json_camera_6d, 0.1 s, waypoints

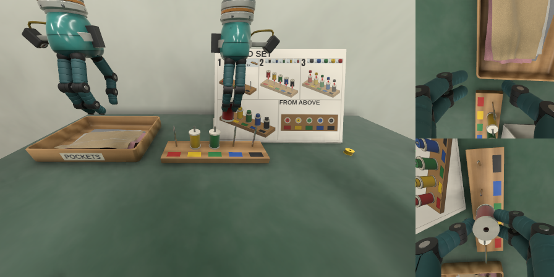R 51 -87 334, -1 85 53, -1 53 -85, 23, tips 0 -20 145, 12 20 146, -12 19 147. L -231 -81 308, 1 84 53, 1 -54 84, 44, tips 0 31 146, 12 -30 146, -12 -30 147. Base. Head 3 32. Camera 258, 0 -85 -53
{"right": {"position": [0.051, -0.087, 0.334], "rotation": [1.000, 0.015, -0.004, -0.011, 0.533, -0.846], "gripper": 0.023, "thumb": [0.000, -0.020, 0.145], "index": [0.012, 0.020, 0.146], "middle": [-0.012, 0.019, 0.147]}, "left": {"position": [-0.231, -0.081, 0.308], "rotation": [-1.000, 0.003, 0.016, 0.012, -0.535, 0.845], "gripper": 0.044, "thumb": [0.000, 0.031, 0.146], "index": [0.012, -0.030, 0.146], "middle": [-0.012, -0.030, 0.147]}, "base": [0.000, 0.000, 0.000], "head": [0.054, 0.560]}

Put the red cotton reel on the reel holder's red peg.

{"right": {"position": [0.053, -0.087, 0.334], "rotation": [1.000, 0.015, -0.004, -0.011, 0.532, -0.846], "gripper": 0.008, "thumb": [0.000, -0.012, 0.143], "index": [0.012, 0.015, 0.145], "middle": [-0.012, 0.013, 0.144]}, "left": {"position": [-0.231, -0.080, 0.308], "rotation": [-1.000, 0.004, 0.017, 0.012, -0.532, 0.847], "gripper": 0.044, "thumb": [0.000, 0.032, 0.146], "index": [0.012, -0.031, 0.146], "middle": [-0.012, -0.031, 0.147]}, "base": [0.000, 0.014, 0.000], "head": [0.057, 0.559]}
